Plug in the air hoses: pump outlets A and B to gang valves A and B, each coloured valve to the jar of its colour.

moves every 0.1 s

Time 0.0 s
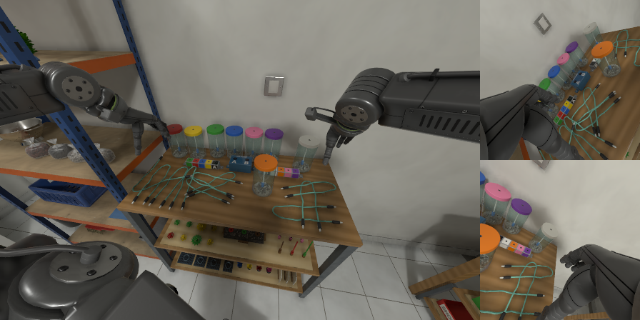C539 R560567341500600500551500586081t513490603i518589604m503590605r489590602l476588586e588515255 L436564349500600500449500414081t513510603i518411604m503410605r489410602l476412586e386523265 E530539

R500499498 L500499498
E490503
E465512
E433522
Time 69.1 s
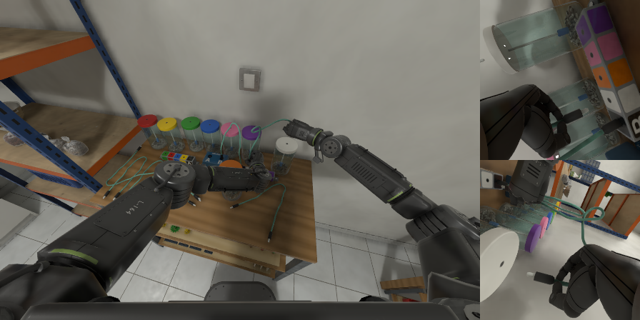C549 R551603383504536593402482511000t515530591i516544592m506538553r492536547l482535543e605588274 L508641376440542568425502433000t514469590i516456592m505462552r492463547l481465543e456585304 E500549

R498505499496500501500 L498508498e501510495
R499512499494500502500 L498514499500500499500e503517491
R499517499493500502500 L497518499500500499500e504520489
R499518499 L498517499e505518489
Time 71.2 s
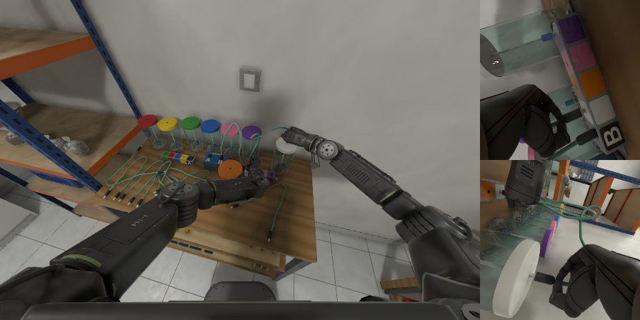C549 R551613385503543590403480512000t515531591i516544592m506538553r492536547l482535543e602592276 L508651376441543568425503433000t514469590i516455592m505462552r492463547l481465543e459597297 E500549

hold
hold
hold
R499502498
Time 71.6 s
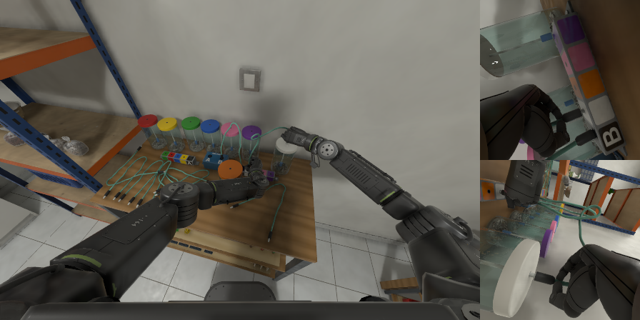C549 R551613385503543590403480512000t515531591i516544592m506538553r492536547l482535543e602592276 L508651376441543568425503433000t514468590i516455592m505462552r492463547l481465543e459597297 E500549

R499504497 L499502499e502504497
R500512498 L498510500e507509492
R499520499 L498518500e512513487
R499520501 L498519500t506474478
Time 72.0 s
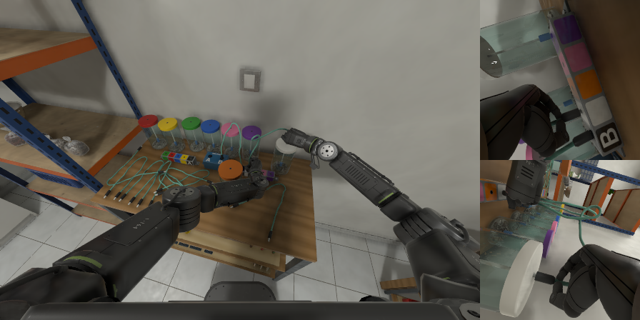C549 R552615385503542591403480512000t514531591i516544592m506538553r492536547l482535543e602593276 L508653377441542569425504433000t514467589i516454592m505462552r492463547l481465543e460599297 E500549

R499517501 L498516500
R498506502 L500505500
R498499500498500500500 L501498500i508529474
R498497500t504524481 L502496500
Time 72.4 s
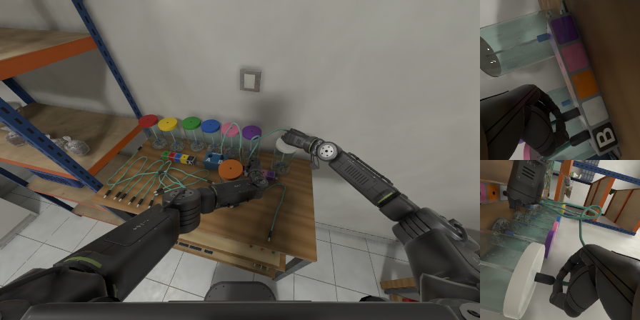C549 R552615385503544590403480512000t514531591i516544593m506538553r492536547l482535543e601593276 L508653377441543568425503433000t514466590i515453592m505462552r492463547l481465543e460600295 E500549

hold
L501497499
Rt504523483i506478480
Rt503519487i505481485m500500499r500500499l500500499
Rt502514491i503485489m500501499
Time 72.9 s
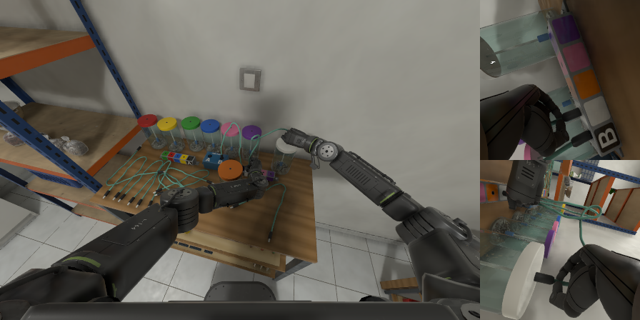C549 R552615384503544590403480513000t514531591i516544593m506538552r492536547l482535543e602592274 L508653376441543568425503433000t514466589i515453592m505462552r492463547l481465543e459600294 E500549

Rt502513492i503486490
hold
Rm500500501
R499498498l500500501
hold
Rr500500501
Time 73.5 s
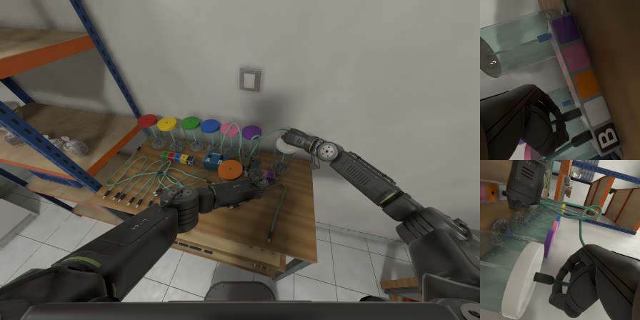C549 R552615384503544590403480513000t515530591i516544593m506538553r492536547l481535543e602592274 L508653376441543568425503433000t514466589i515453592m505462552r492463547l481465543e459600294 E500549

hold
Rt502516491i503485489
Rt503518488i504483486
Rt503519488i504482486m500499500 Lt505476480i507528475m500500501
Rt501512492i502490491m500499503r500500501l501499502 Lt504484489i505520485m500501503r500501502l500500501
Rt500499498i500505498m500498506r500499503l500499503 Lt501500498i501502497m500502506r500501503l501502504
Rt499490499i498514499m500500505r500498507l501498506 Lt500512501i499489500m500501509r500502507l501503505
R498498497t499488500i497515499m500500505r500499504 L499499498t500514501i498486500l501502505
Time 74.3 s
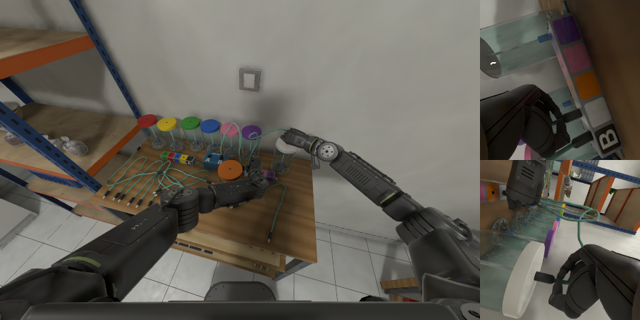C549 R552615384503544590403480513003t514528590i516550591m506537558r492535551l481534546e602592274 L508653375441543568425503434000t515470589i516452591m506464558r492465551l482467546e459600294 E500549

R498499497i498511500m500500505 Lt499514501i498487500
Rt500497500i499504500r500500502 Lt500505500i499495500r500500502
Rl500500501 Ll500500501
Ri500499500 Lt500498500i500501500l500500501
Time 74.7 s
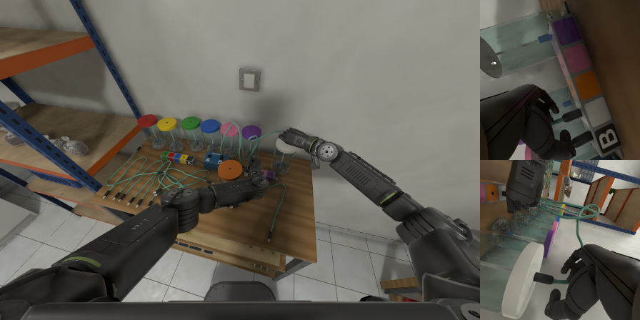C549 R551615384503544590403480513016t514519590i514560591m506537562r492534554l482533549e602592274 L508653376441543568425503434017t514481590i514440591m505463562r492466555l482467549e459600294 E500549

Rr500500501 Li500501500
hold
L499498499
R498498496 L500498498
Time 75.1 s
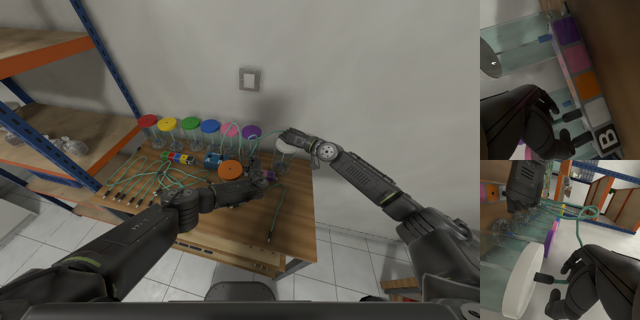C549 R551615384503544590403480513016t514520590i514559591m506537563r492534555l482533550e602592274 L508653376441543568425503434016t514480590i514441591m505463562r492466555l482467550e459600294 E500549

R498498493 L503497495
R497497487 L507496490
R496497477 L513495482
R496496468 L519496475499501500500
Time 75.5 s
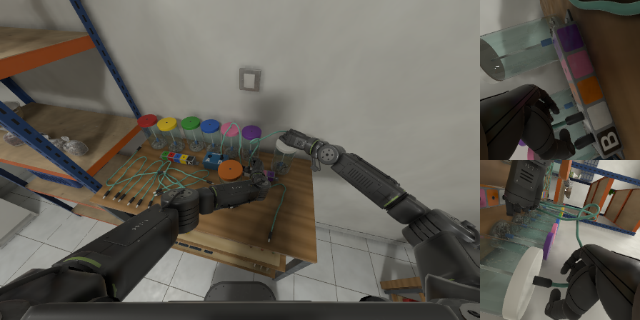C549 R551615380503544590403480513015t514520590i514559591m506537563r492534555l482533550e605591272 L510652373441543568425503434016t514480590i514441591m505463562r492466555l482467550e459600294 E500549

R499498457498500500500 L523497467499504500500
R501499449494500501500 L523499461497508500500
R502502442488500502500 L518501456496514500500e478517489
R501506439483499503500 L510501454495518500500e466518489
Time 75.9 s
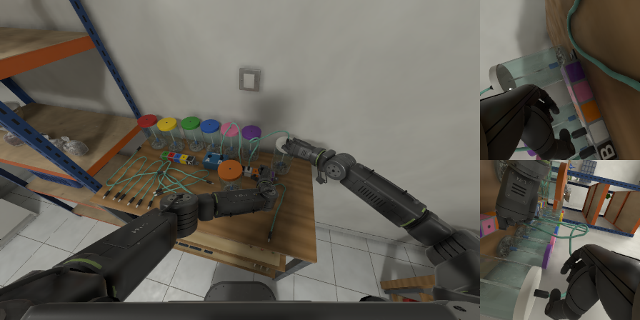C549 R551615364502549587403480514016t514520590i514559591m506537563r492534555l482533550e610592260 L518651361447545572420501440016t514480590i514441591m505463562r492466555l482467550e456603292 E500549

R498510441480499503500 L500501454494521500500e457514492
R496513446478499504500 L493500456494522501500e453505497
R494515453476500504500 L486500459494522501500e450499500
R492517458475500504500 L482499461494522501500
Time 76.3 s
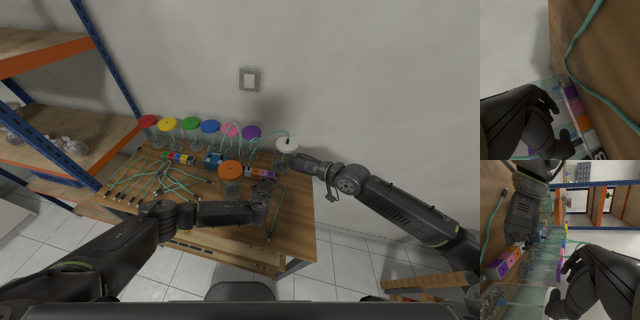C549 R551620346499569573404479518016t514520590i514559591m506537563r492534555l482533550e617586251 L518652346466550580408497462016t514480590i514441591m505463562r492466555l482467550e441607290 E500549

R491518463475499504500 L478498464494521500500
R489519467476499504500 L474496465493521500500
R489520471476499504500 L471495466493522500500
R488520474476499504500 L469494467493522500500
